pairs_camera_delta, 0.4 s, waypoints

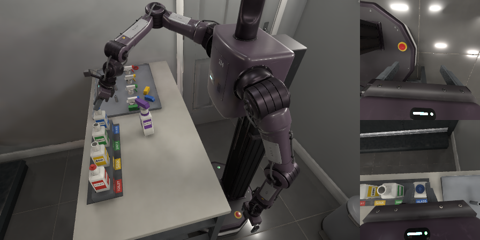R -395 -68 932, -54 71 45, -29 -66 69, 28. L 386 564 1117, 1 72 69, 20 68 -71, 110. Base. Camera 1625, 0 -72 -69

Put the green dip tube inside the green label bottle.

R: position x=-2 y=-35 z=-14 rotation rx=-0.1 ry=+0.3 rz=-0.3 grip=+8 | L: position x=+0 y=+0 z=+0 | base forward=+0 left=+0 turn_left=+0.0
